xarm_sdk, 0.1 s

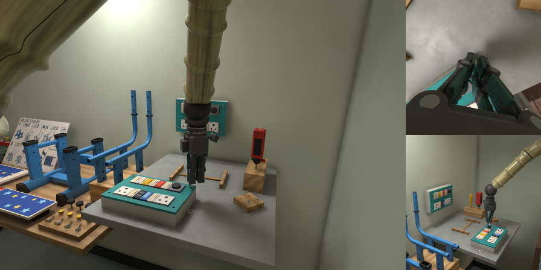R 658 -241 84, 0 0 -100, -66 -75 0, 8. Base. Camera 103 -576 394, 84 48 -25, 50 -87 3
arm.set_servo_cartesian([658.3, -240.8, 83.7, -179.9, 0.0, -41.5])
arm.set_gripper_position(58)
base.move(0.0, 0.0, 0.0)

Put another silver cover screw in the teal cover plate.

arm.set_servo_cartesian([659.0, -241.0, 78.4, -179.9, 0.0, -41.4])
arm.set_gripper_position(39)
